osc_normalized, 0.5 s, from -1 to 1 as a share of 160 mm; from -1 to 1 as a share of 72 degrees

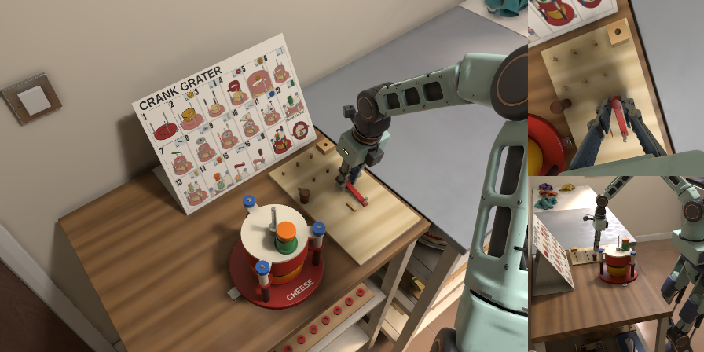R 504 -270 38, 16 3 -99, -5 -100 -3, 23. Base. Camera 48 268 889, 54 -35 -77, -59 -81 -5

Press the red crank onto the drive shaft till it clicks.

[-0.013, 0.074, 0.173, -0.006, 0.002, 0.028, 0.81, 0.000, 0.000, 0.000]
